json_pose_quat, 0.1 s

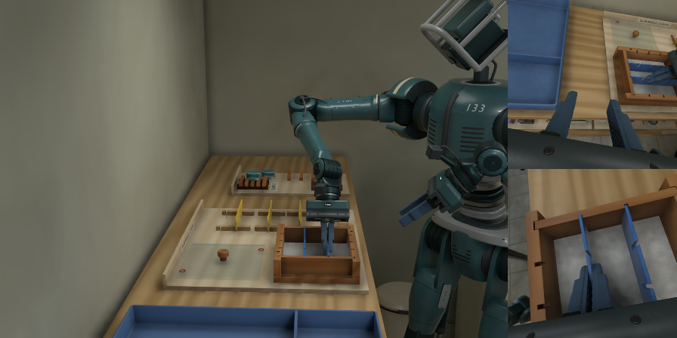R 465 -96 68, 36 45 -82, 78 -62 0, 3. L 489 185 240, 50 -57 -65, -75 -66 0, 40. Base. Camera 1451 1065 702, -53 -80 -27, -83 55 -2
{"right": {"position": [0.465, -0.096, 0.068], "rotation": [0.129, -0.859, -0.415, -0.269], "gripper": 0.003}, "left": {"position": [0.489, 0.185, 0.240], "rotation": [0.173, 0.827, -0.372, 0.383], "gripper": 0.040}, "base": [0.000, 0.000, 0.000]}

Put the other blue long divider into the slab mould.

{"right": {"position": [0.465, -0.096, 0.063], "rotation": [0.129, -0.860, -0.415, -0.269], "gripper": 0.000}}
